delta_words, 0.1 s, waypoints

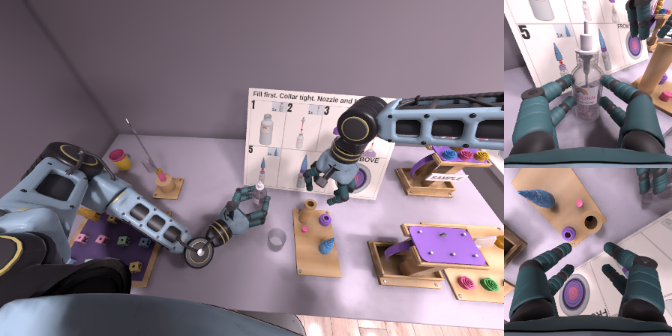R 188 444 275, -3 100 -2, -74 -1 67, 43, tips 19 -30 131, 19 30 131, -19 30 131, -19 -30 131. L 21 512 288, 68 15 72, 73 0 -68, 33, tips 19 24 131, 19 -26 131, -19 -26 131, -19 25 131. Base. Head 17 52. Camera 559, 0 79 62, 100 0 0

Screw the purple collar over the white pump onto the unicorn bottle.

R right 38 down 41 near 30 tipaway 1 cw 11 tipright 2 close 1t500500500i500500500m500501500r500499500 L down 1 tipaway 0 close 15t500478492i500532486m500533486r500468486 B500500500 E496496
